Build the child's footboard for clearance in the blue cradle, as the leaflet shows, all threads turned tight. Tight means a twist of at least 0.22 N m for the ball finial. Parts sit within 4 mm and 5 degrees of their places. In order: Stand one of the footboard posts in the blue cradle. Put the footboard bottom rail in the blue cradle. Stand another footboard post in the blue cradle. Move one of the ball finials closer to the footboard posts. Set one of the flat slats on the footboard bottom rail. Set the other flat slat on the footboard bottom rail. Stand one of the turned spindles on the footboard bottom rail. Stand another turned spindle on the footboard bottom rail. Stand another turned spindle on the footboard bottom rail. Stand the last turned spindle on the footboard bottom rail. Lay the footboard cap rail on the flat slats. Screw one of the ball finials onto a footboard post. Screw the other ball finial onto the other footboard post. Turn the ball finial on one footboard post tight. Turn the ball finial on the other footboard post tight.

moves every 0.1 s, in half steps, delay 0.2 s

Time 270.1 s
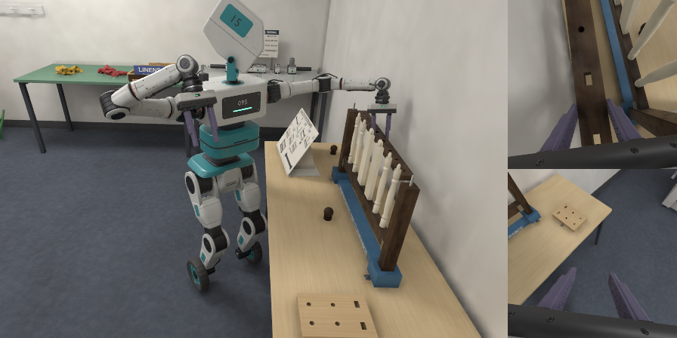C530 R462626504525587457414500449066e378603531 L663671630504595469400506506056e596620689

L491410451498502498500
L487416449
L483418447
L478422442498500500500e500454456
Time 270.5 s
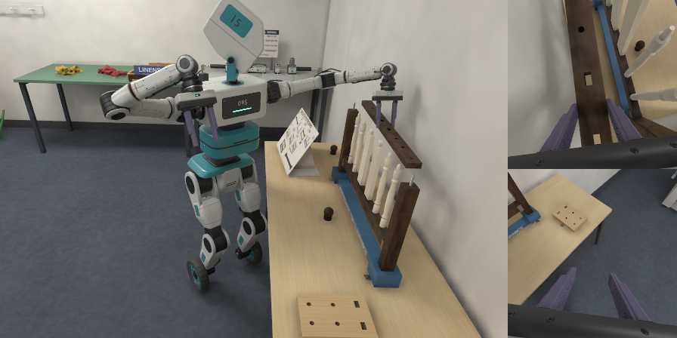C530 R462626504525587457414500449066e379603531 L661652619503595468400506508056e598613679

L471428437498500502500e497456452
L467436433
L463446429500500502500
L458452426500498502500
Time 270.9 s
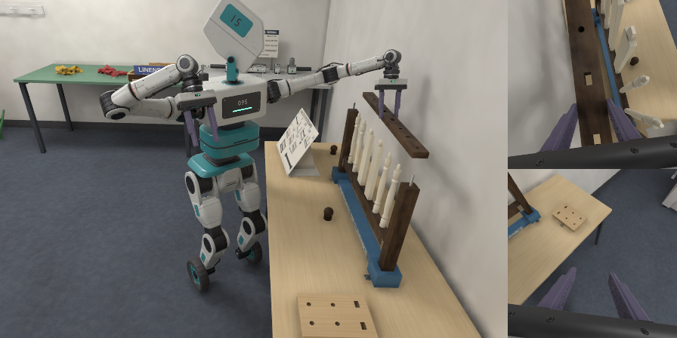C530 R462626504525586457414500449066e378603531 L656636606503595468400505507056e598603669

L454458422
L450464421498500502500
L450468419498498502500
L450474419500498502500
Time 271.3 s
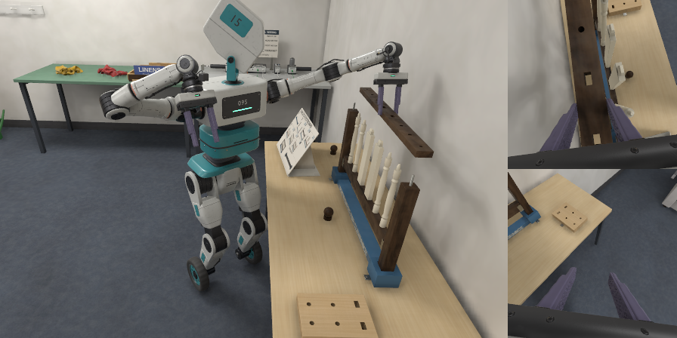C530 R462626504525587457414500449066e378603531 L647626589502595469400504505056e597597658

L448478419500500502500
L448484421500500502500
L452492424500498502500
L460500438500498502500
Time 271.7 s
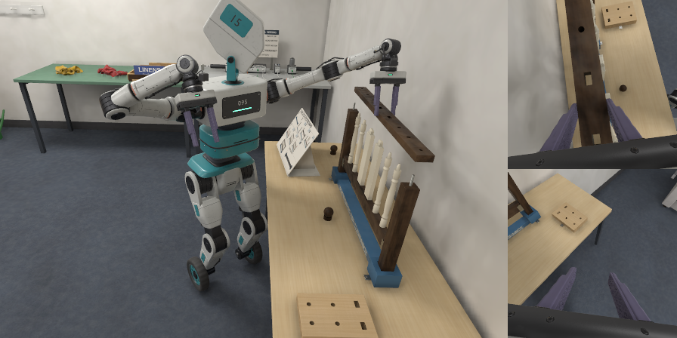C530 R462626504525587457414500449066e378603531 L635621571501595469400502503056e594593645

L469506455
L483508476
L493508491
L498506498
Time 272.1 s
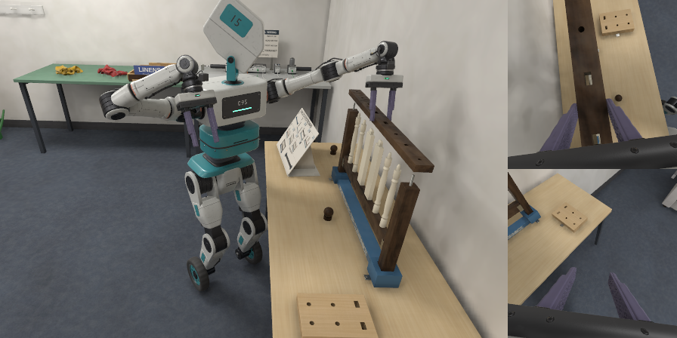C530 R462626504525587457414500449066e378603531 L627622558500595470400501501056e591592636

L498504502
L498500502
L500498502
L500498500
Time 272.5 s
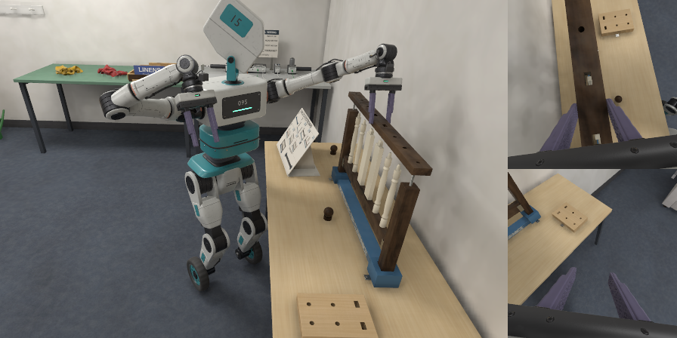C530 R462626504525587457414500449066e378603531 L627624558500595469400501502056e592593636

hold
hold
hold
L498498502
L498500502
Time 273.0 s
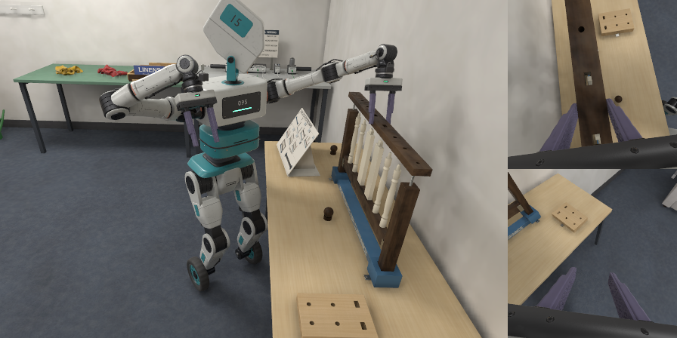C530 R462626504525587457414500449066e378603531 L627625557500595469400501502056e592593636

L500502502
L500504502
L498506502
L498506502
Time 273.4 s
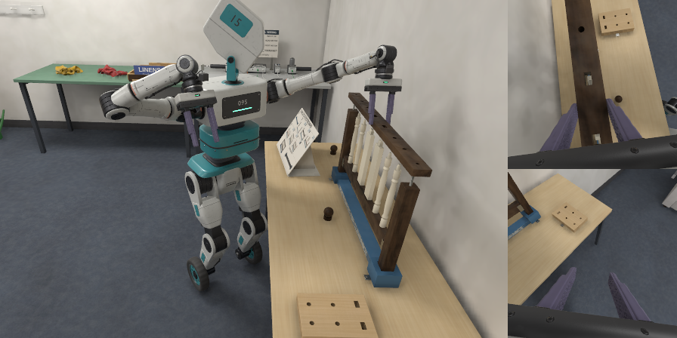C530 R462626504525587457414500449066e378603531 L627626558500595469400501502056e592593637

L498504500
L498504500500500498500e501496510
L500504500
L498502502
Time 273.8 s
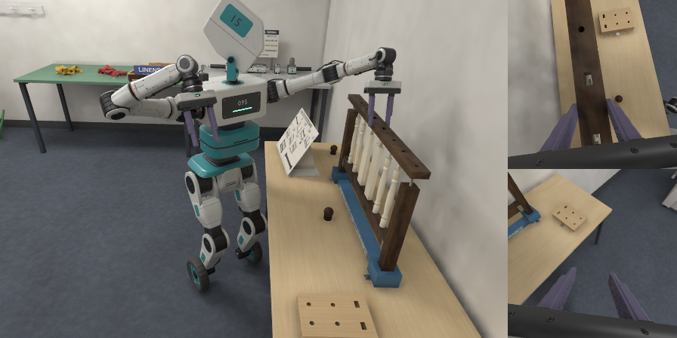C530 R462626504525587457414500449066e378603531 L627628558500595469400501502056e593595638

L498504502
L500506500
L500504500
L500500502
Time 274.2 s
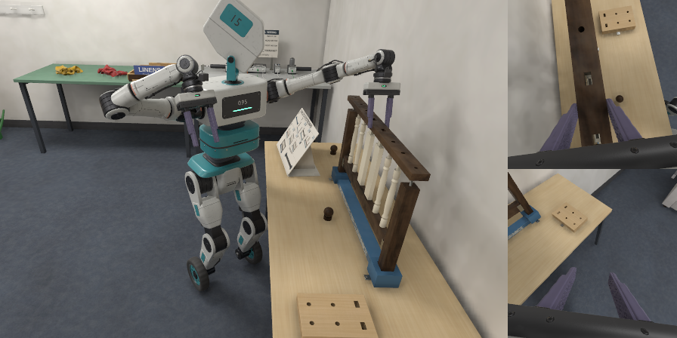C530 R462626504525587457414500449066e378603531 L627629558501595469400502501056e594594640

hold
L498498504
L496498502
L496498500
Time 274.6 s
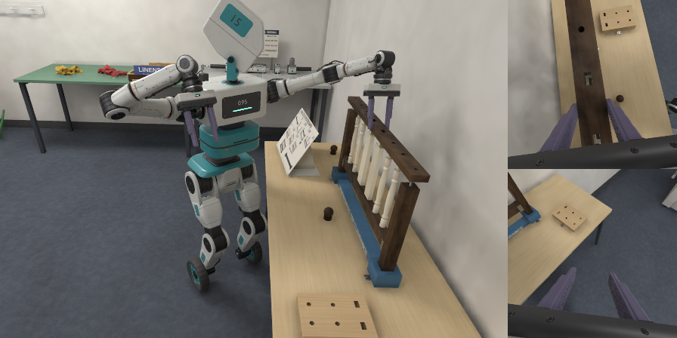C530 R462626504525587457414500449066e378603531 L627630558501595469400502501056e594595640

L496498498
L500498496
L502500498
L500500502
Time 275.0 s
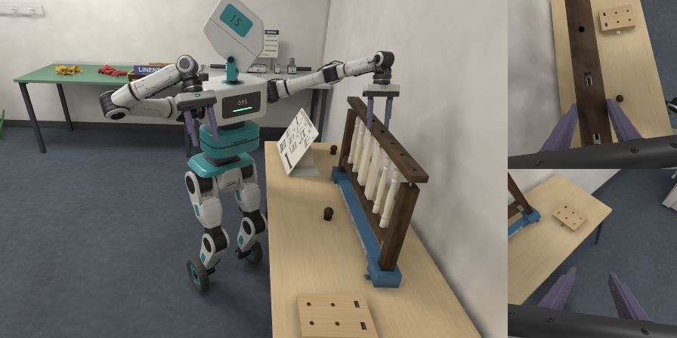C530 R462626504525587457414500449066e378603531 L627631558501595469400502502056e594595640

L500502502
L500504502
L498508502
L498508500
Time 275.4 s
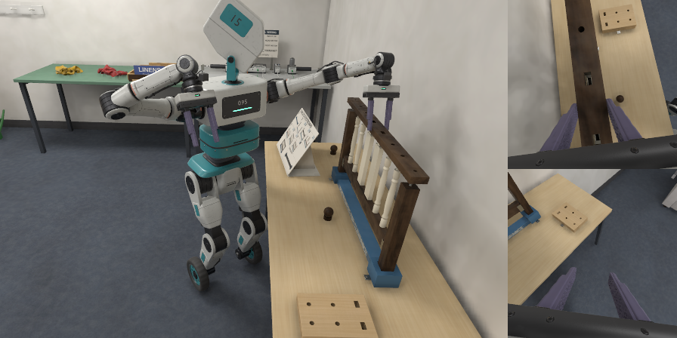C530 R462626504525587457414500449066e378603531 L627632558501595469400502501056e594596640

L500506500
L498506500
L498508502
L498506502
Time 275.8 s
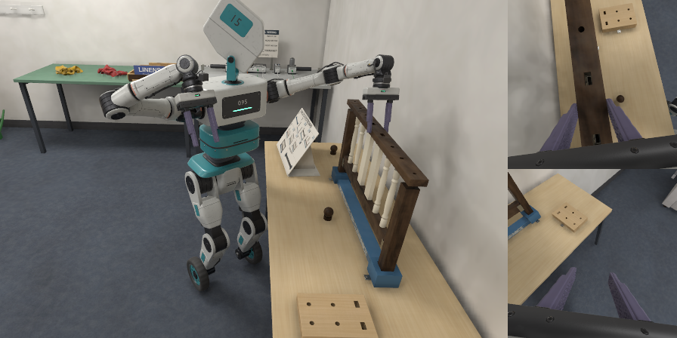C530 R462626504525587457414500449066e378603531 L627634558501595469400502501056e595597641

L500506500
L500506500
L500506502
L498506502
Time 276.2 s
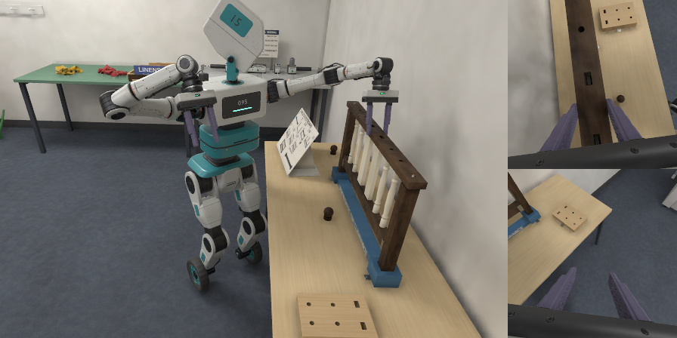C530 R462626504525587457414500449066e378603531 L627637558501595469400502501056e596598642

L498508500
L500508500
L500504500
hold
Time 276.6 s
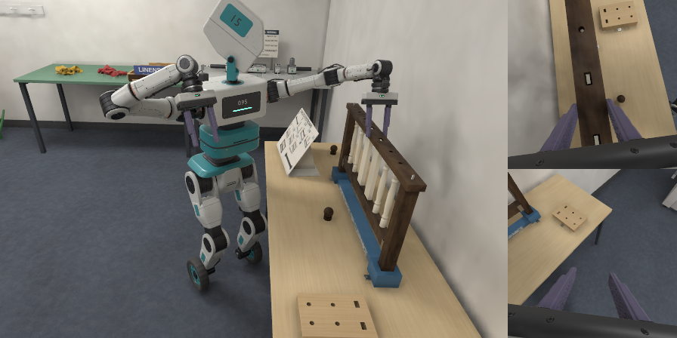C530 R462626504525587457414500449066e378603531 L627639558501595469400502501056e596599643

hold
L500498500
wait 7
L500496500500500500513
L500500500
hold
hold
hold
hold
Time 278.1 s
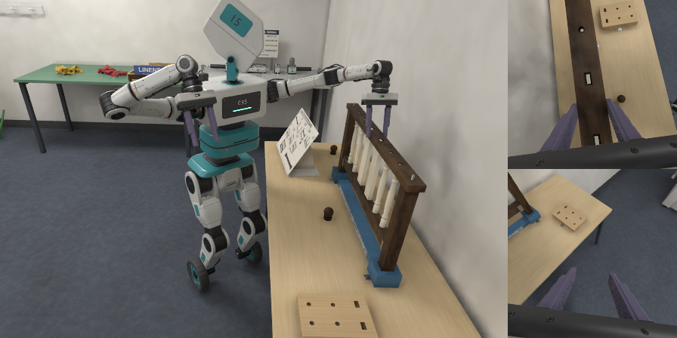C530 R462626504525587457414500449066e378603531 L627639558501595469400502501056e596599643

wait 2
R500498500 L500498500
R500488500e500488500 L500488500e500488500
R500474500e500474500 L500474500e500472502
R500466500e500464500 L500466500e500464502
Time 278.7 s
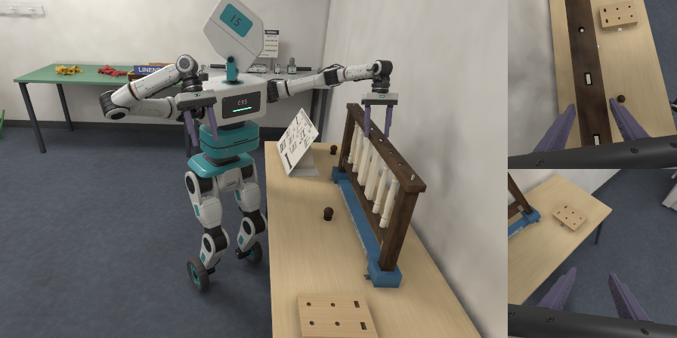C530 R462625504525587457414500449066e378603531 L627639558501595469400502501069e596599643

R500470500e498468500 L500470502e500470502
R500482500e500482500 L500482500e500482500
hold
hold
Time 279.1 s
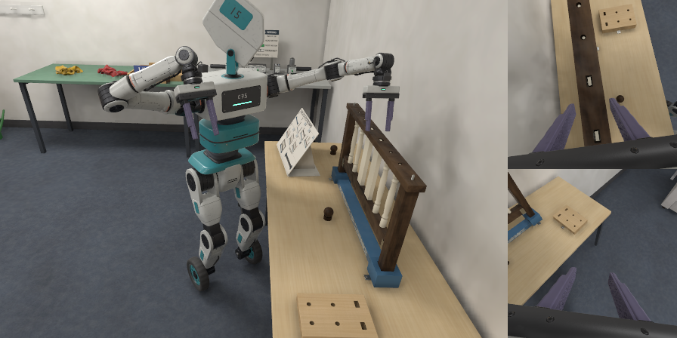C530 R462618504525586457414500449066e378596531 L627632558501595469400502501069e596593643

L500500500
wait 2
L500494502
L500484504
L506474518
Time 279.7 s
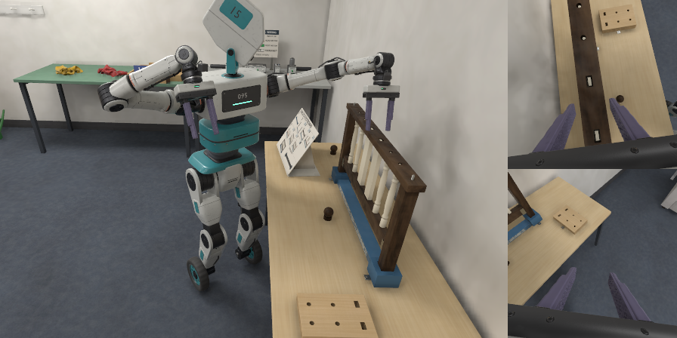C530 R462618504525587457414500449066e378595531 L627632558501595469400502501069e596592643

L514470535502498500500
L524474558502496500500
L532482579502494502500
L537490589502494502500
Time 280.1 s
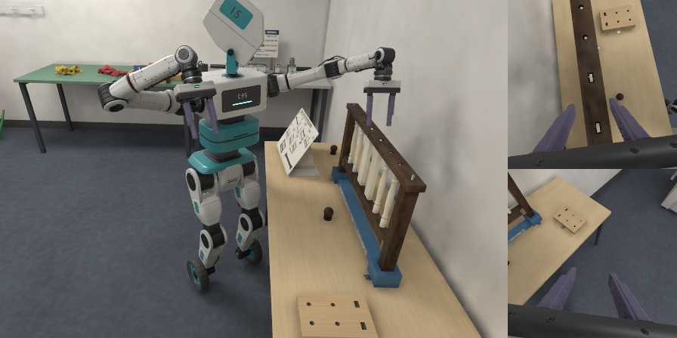C530 R462618504525587457414500449066e378595531 L628627562501595470400502501069e596590645

L537496591502494500500
L535498591504492500500
L536500593504492502500
L536504593504492502500
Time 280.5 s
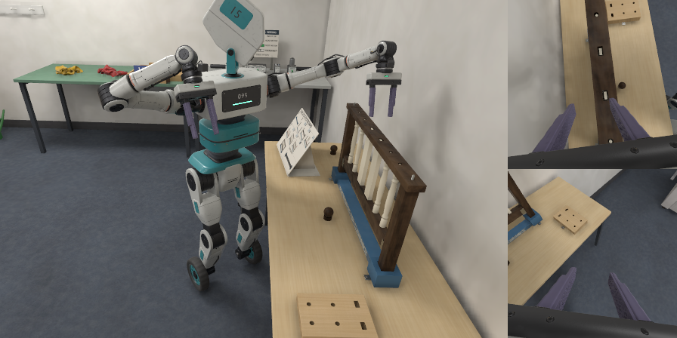C530 R462618504525587457414500449066e378595531 L636624581503596471400502496069e598592658

L535506591504492502500
L533508591504490502500
L533510591504490502500
L536514593506490501500
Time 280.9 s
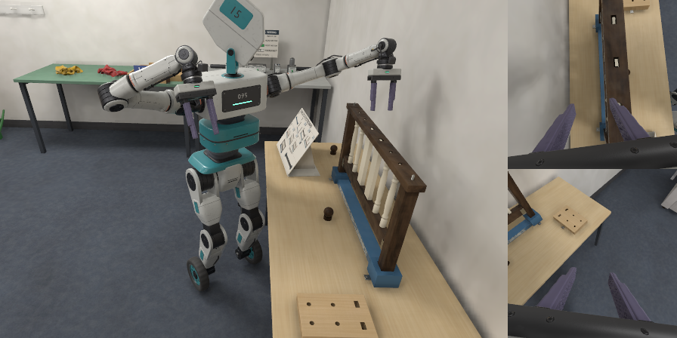C530 R462618504525587457414500449066e378595531 L644625601503596473400501490069e598595669

L534516595506488501500
L532522593506486501500
L530528594506484503500
L525532588506484503500
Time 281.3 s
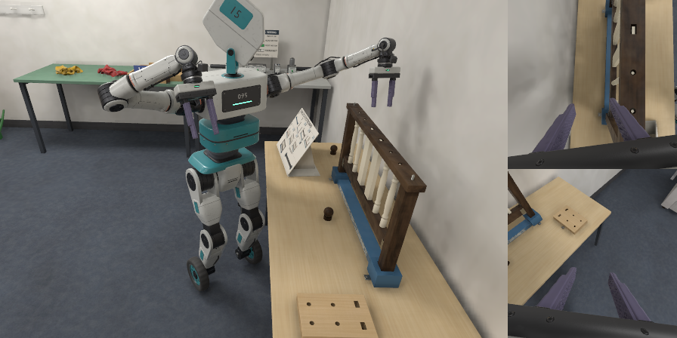C530 R462618504525587457414500449066e378595531 L652628622504597477402500482069e597599678

L520536582508484501500
L516544579508482501500
L510550577508482503500
L506556576506482503500
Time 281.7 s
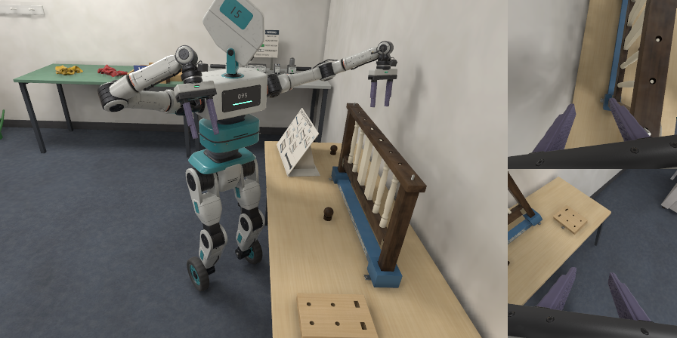C530 R462618504525587457414500449066e378595531 L657635642505598482405499470069e596604686

L499560574506482503500
L493564573506484503500
L489566571506486501500
L487566572506486501500
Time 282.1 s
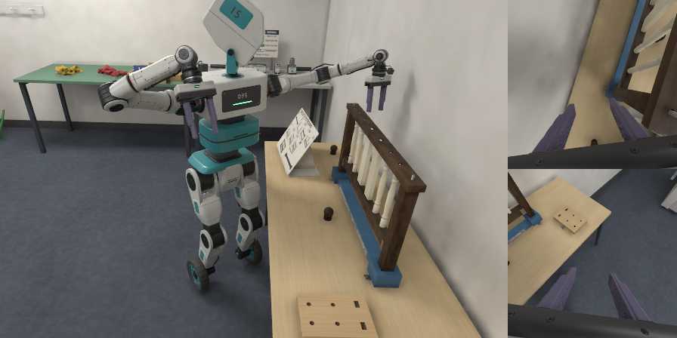C530 R462618504525587457414500449066e378595531 L659647659504599488410499457069e593611695

Re500500500 L483566570504486504500e472542539
L481568568504488504500
L479568568504490502500
L477570571504490502500
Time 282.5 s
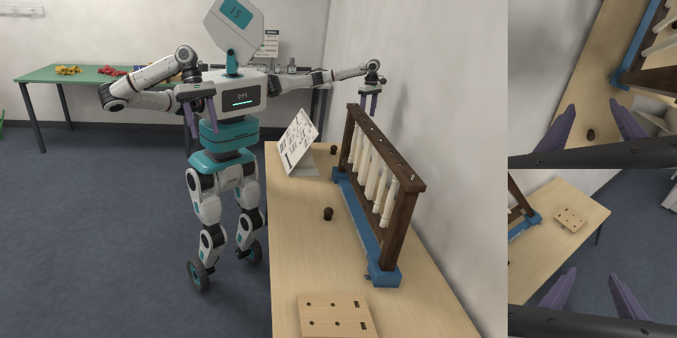C530 R462618504525587457414500449066e378595531 L656662675504600492415499447069e587620705

L477570571502492502500
L475570571502492502500e461536530
L473572571502492502500e459536528
L473572569502492502500e462532524
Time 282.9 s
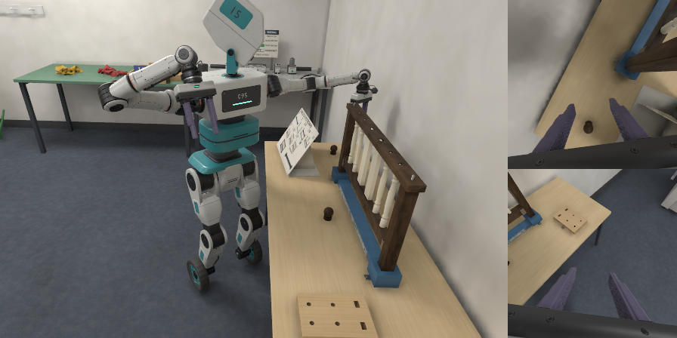C530 R462618504525587457414500449066e378595531 L651678691503600495419499441069e578628713

L473568569504492502500e464526522
L474568565504494502500e468522517
L474570565502494502500e469520515
L474570563502494502500e471524511
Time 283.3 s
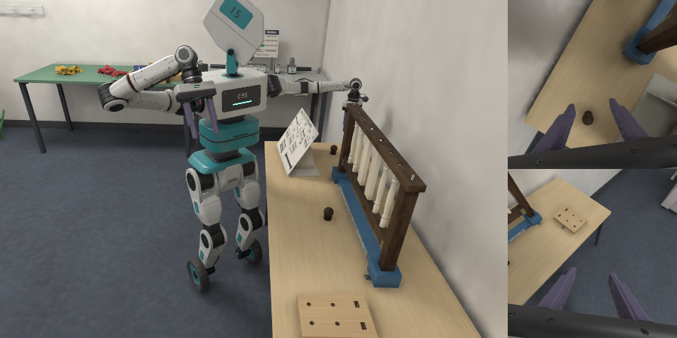C530 R462618504525587457414500449066e378595531 L645694706502600497423500436069e570635719

L474572563502494502500
L476572559502494500500
L477572553502496500500
L484564538502498500500
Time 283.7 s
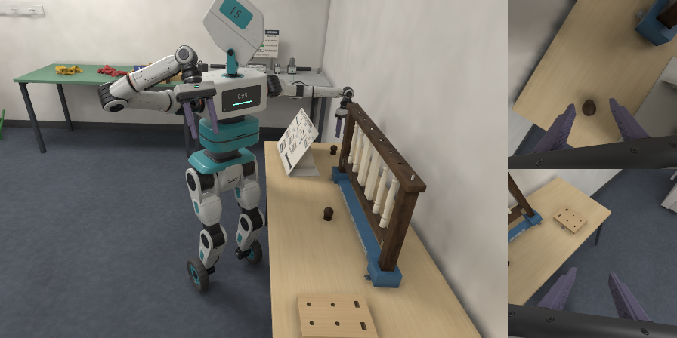C530 R462618504525587457414500449066e378595531 L639710721500600499426499432069e564640721

L490550523502498500500e497518494
L495532511e499518492
L498516504
L500506500
